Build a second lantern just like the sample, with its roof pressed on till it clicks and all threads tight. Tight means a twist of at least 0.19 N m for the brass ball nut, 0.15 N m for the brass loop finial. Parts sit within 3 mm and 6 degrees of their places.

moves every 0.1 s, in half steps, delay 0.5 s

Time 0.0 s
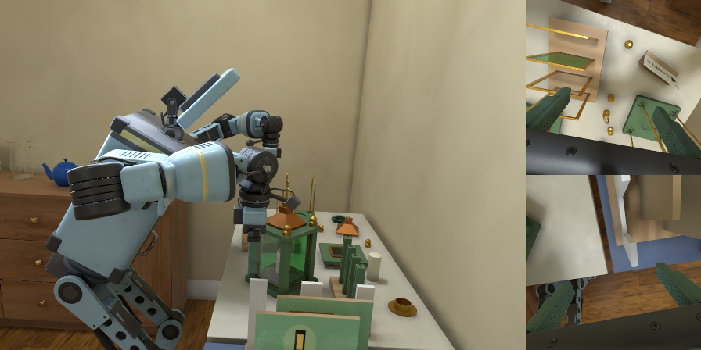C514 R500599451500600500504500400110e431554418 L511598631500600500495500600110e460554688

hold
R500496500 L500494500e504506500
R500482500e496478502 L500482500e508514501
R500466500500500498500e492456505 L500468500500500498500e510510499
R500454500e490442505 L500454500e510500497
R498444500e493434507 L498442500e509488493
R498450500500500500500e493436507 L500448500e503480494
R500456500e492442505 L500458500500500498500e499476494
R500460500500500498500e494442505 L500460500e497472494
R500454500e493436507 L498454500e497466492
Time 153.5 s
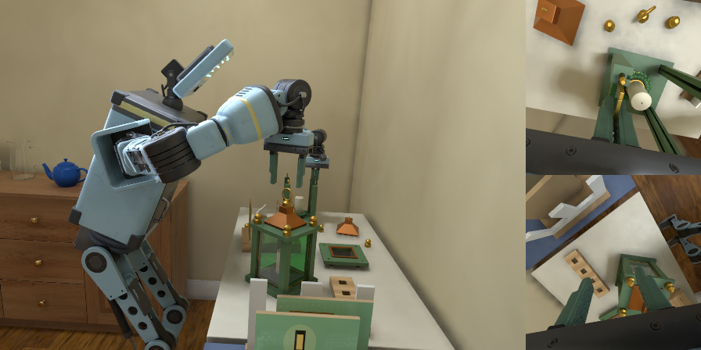C514 R518563481501600500408501539056e456542450 L563616673499600500400499502004e488556690

L500502500
hold
hold
L500502500500500500516
hold
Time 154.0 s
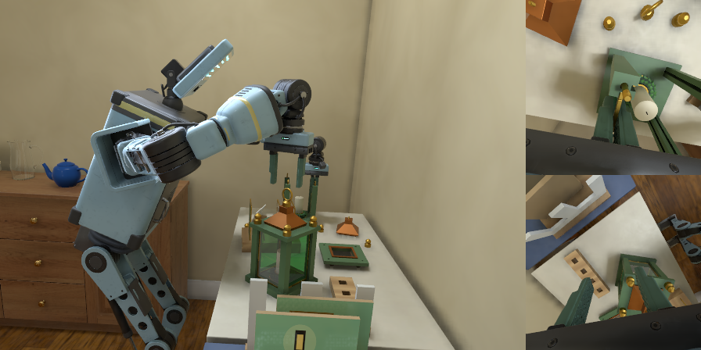C514 R518563481501600500408501539056e456542450 L563622673500600500400500502004e488560689

hold
hold
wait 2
L500488500
L500472500
L500448498
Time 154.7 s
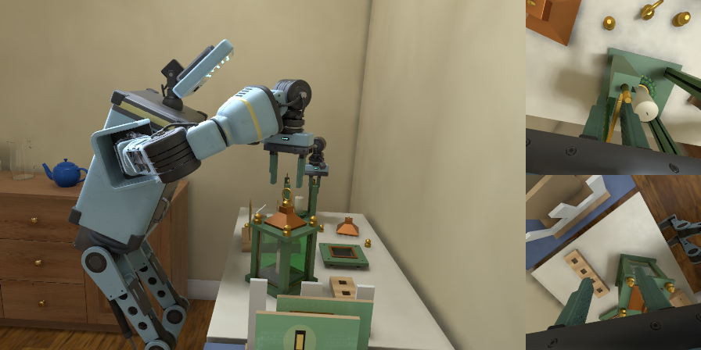C514 R518563481501600500408501539056e456542450 L563623673500600500400500502020e488560689

L500428496
L497416488
L489422473500498500512
L479446448
L471476428500498500500
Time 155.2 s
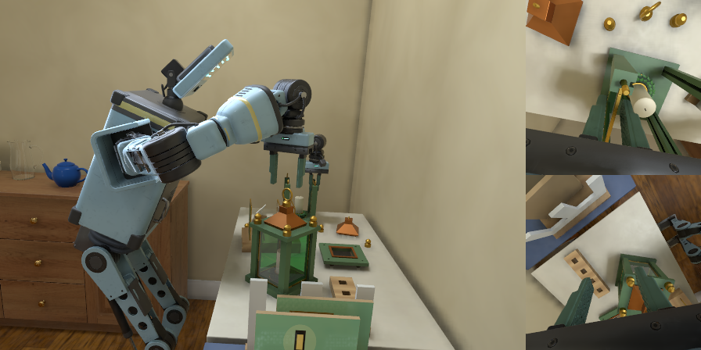C514 R518563481501600500408501539056e456542450 L563617673500600500400500502020e488558690

L466500413500496502500
L461512407500496502500e507496489
L461518403500496500500
L461516403500496500500
L461516403500496500500
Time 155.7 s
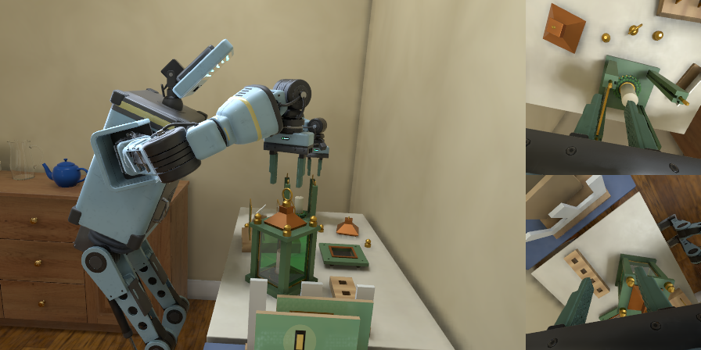C514 R518563481501600500408501539056e456542450 L560601664500600500400500501032e488551690

L461518403
L461518403498496500500
L461516403498496502500
L463516407500496502500
L466516413500496500500
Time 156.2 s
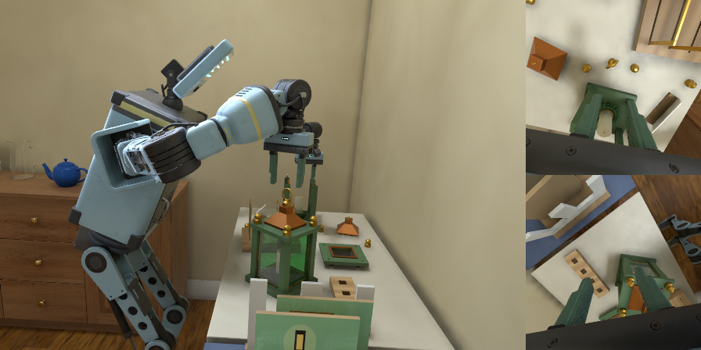C514 R518563481501600500408501539056e456542450 L549604636500600501400500497032e490551685

L471514426e514498459
L477510444
L484506461500498500500
L490504477
L495502490
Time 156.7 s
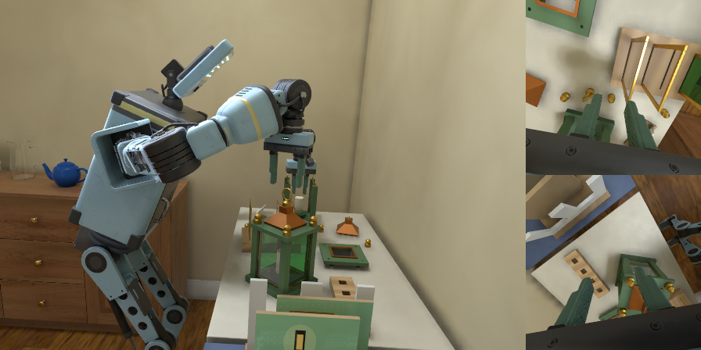C514 R518563481501600500408501539056e456542450 L540609611500600501400500493032e496553674

hold
hold
L502510500
L502522500
L500538500498500502500
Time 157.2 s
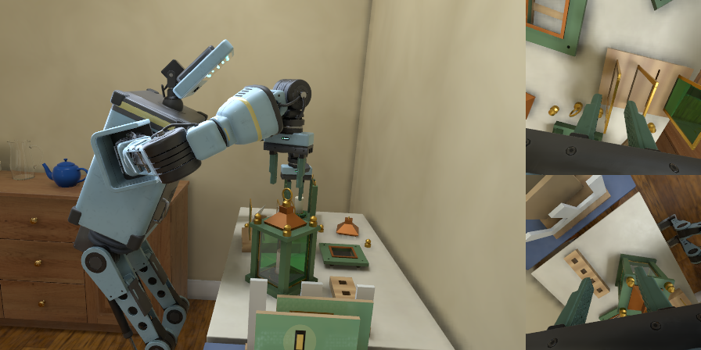C514 R518563481501600500408501539056e456542450 L536610601500600501400500492032e497552668

L500548500
L500550500
L500546498
L500532500
L500522500
hold
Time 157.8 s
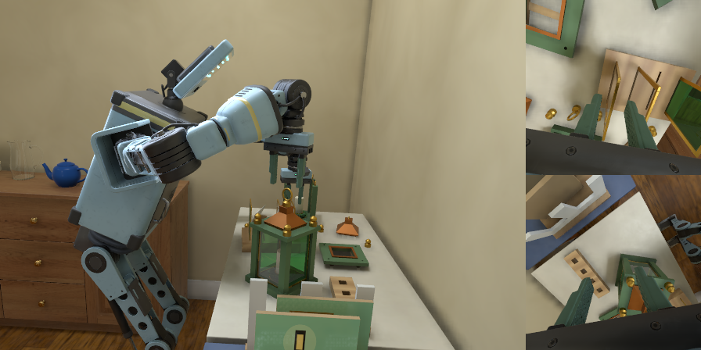C514 R518563481501600500408501539056e456542450 L536615601499600500400499492032e498555667

hold
hold
L500500500500500500468
hold
hold
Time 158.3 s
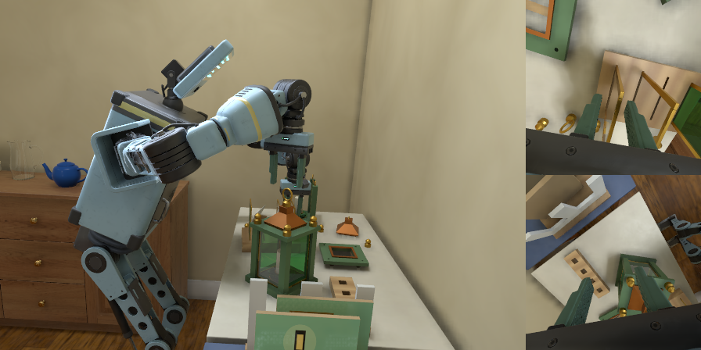C514 R518563481501600500408501539056e456542450 L536625601499600500400499492032e498560667

hold
hold
hold
hold
hold
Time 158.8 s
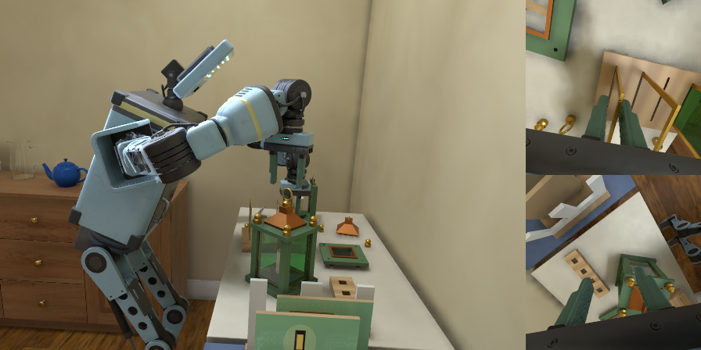C514 R518563481501600500408501539056e456542450 L536626601499600500400499492004e498561667

L500486500
L500470500
L500440500
L500416502500498500500
L497400514500494500500
L493400531500488500500
L489408555502478500500
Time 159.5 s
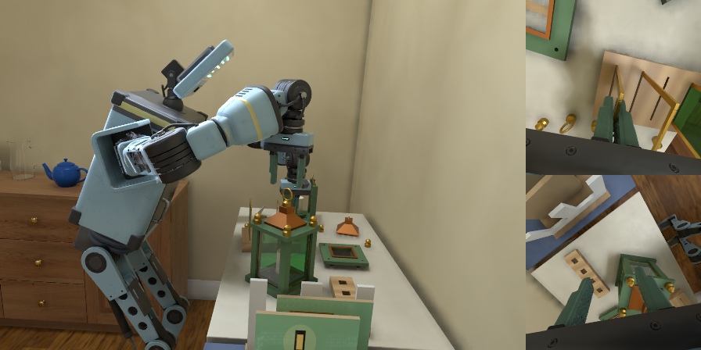C514 R518563481501600500408501539056e456542450 L536623601499600500400499492004e498559667

L485420574502468500500e471454561
L484428584500464500500
L482432588500464500500
L482434588500464502500
L484432588502462502500
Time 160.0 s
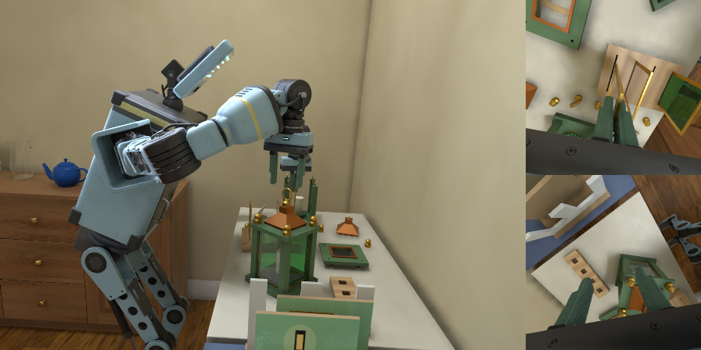C514 R518563481501600500408501539056e456542450 L535601605500600500401500485004e496550671

L490436591502460500500
L496442593500460500500
L507446598500456500500
L517454599502454500500e467484535
Re498496498 L529464600502454502500e468476525
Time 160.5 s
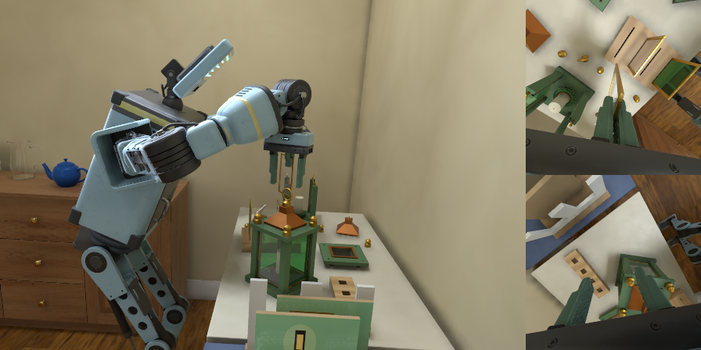C514 R518563481501600500408501539056e455542450 L530580631500600500414500450004e485539691

L539474599500452500500e475476516
L549486598500452500500e490486505
L557492595502454500500
L563498593502454500500
L562502589502454500500
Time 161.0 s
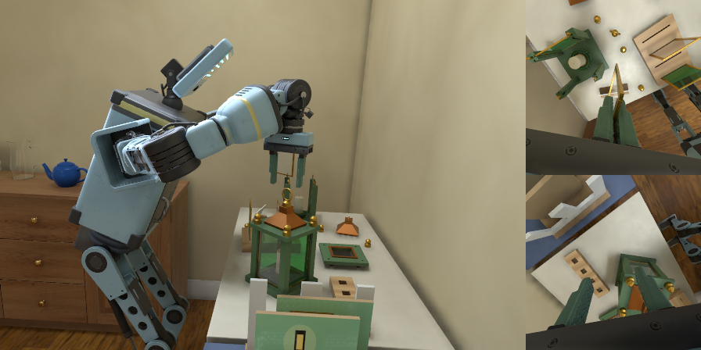C514 R518563481501600500408501539056e455541450 L532566657499600500441500420004e475534702

L557520577502460500500
L548540564502468498500
L532556541502480498500
L516560521502490500500
L505548506
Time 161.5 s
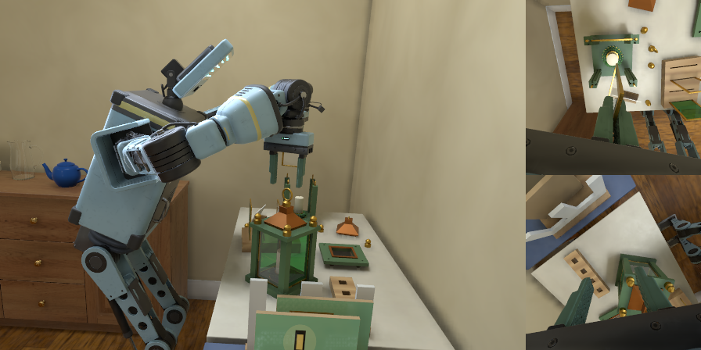C514 R518563481501600500408501539056e455542450 L547565683499600500481499402004e476533700

L502528500
L500512498500500500500
hold
hold
hold
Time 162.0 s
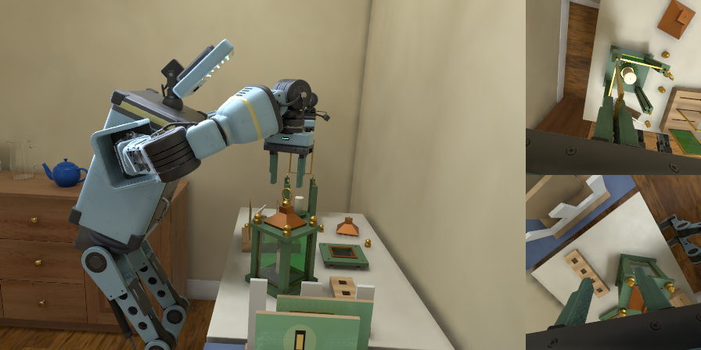C514 R518563481501600500408501539056e455542450 L554576693499600500498500400004e479537698

L500502500
L500506500500502498500
L500508502
L500508502
L500510500
L500510498
L500506500
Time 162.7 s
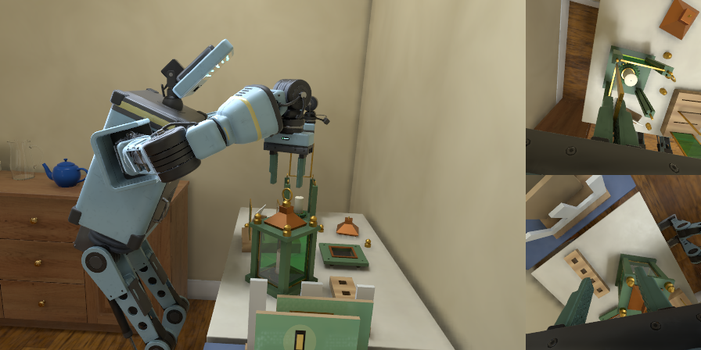C514 R518563481501600500408501539056e455542450 L554579693499600501498501400004e479539700

L500502500
hold
hold
L500512500
L498528500
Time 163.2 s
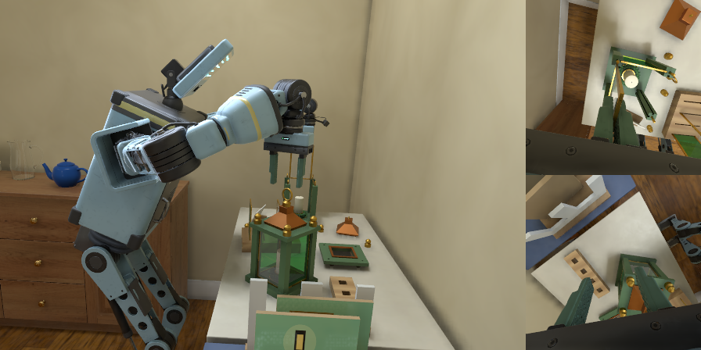C514 R518563481501600500408501539056e455542450 L554582693500600500497500400004e478540700

L498552500
L500568500
L500578500e499526508
L500578500
L498580500
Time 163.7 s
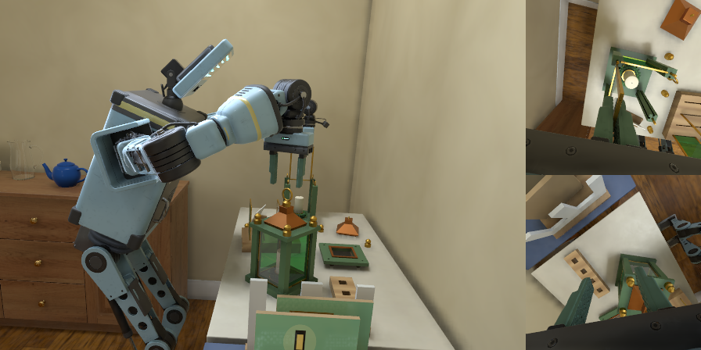C514 R518563481501600500408501539056e455542450 L554585693500600501497501400004e478542701

L498580500
L498572500
L500562498
L500546498
L500528500
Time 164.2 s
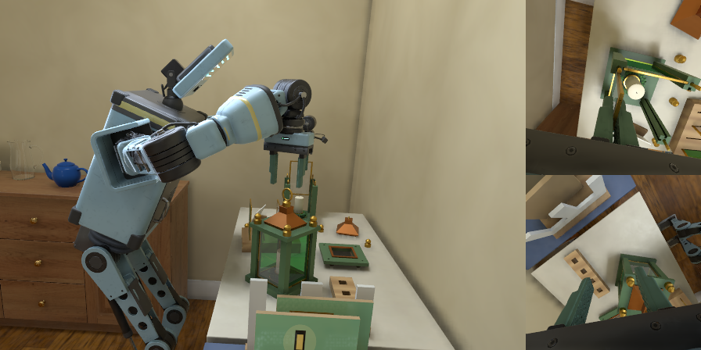C514 R518563481501600500408501539056e455542450 L554606693500600501497501400004e477550704

L498518500
L498514500
L500508500
hold
hold
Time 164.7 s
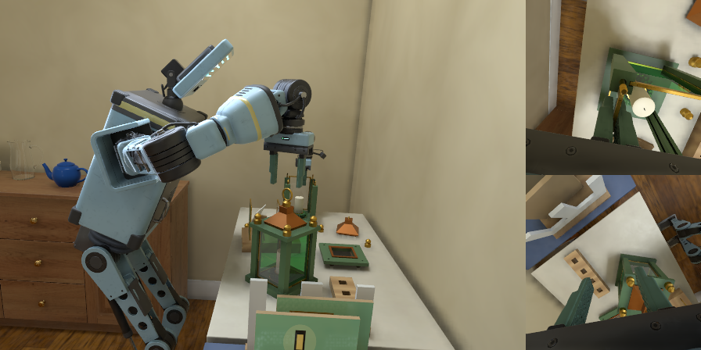C514 R518563481501600500408501539056e455542450 L554621693500600501497501400004e478556704

L500504500500500500516
hold
hold
hold
hold
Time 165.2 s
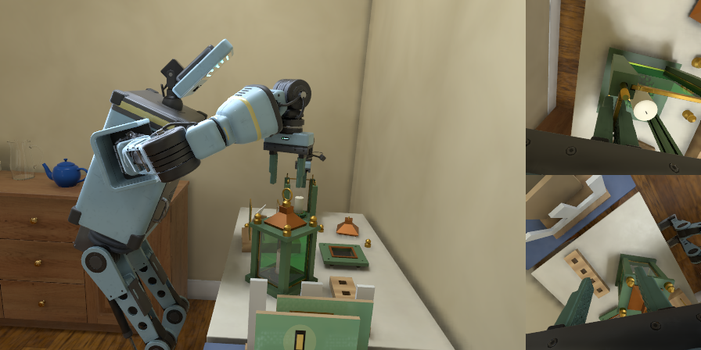C514 R518563481501600500408501539056e455542450 L553622693500600501497501400004e478557703

hold
L500488500
L500472500
L500450500
L500436496
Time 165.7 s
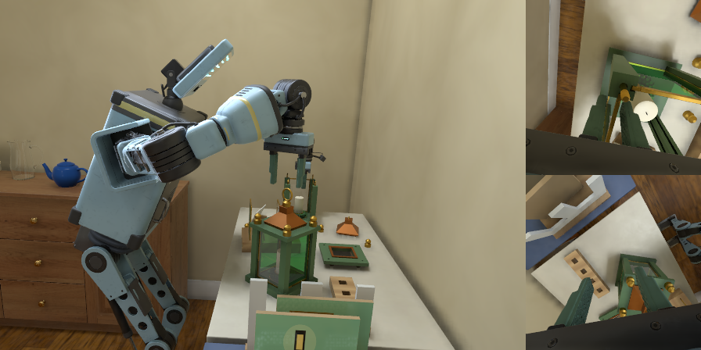C514 R518563481501600500408501539056e455542450 L553623693500600501497501400020e478557703

L497436486500504500500
L491448473500512500512
L484472453500522500500e498480502
L476492432500532502500
L470504414500540502500
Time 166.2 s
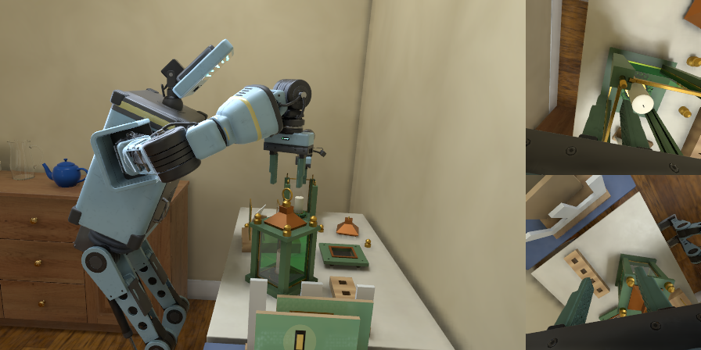C514 R518563481501600500408501539056e455542450 L553613693500600501497501400020e477553704

L467506403500544500500
L465506399500544500500
L465506399500546500500
L465506401498546502500
L465506401498546502500e522494474
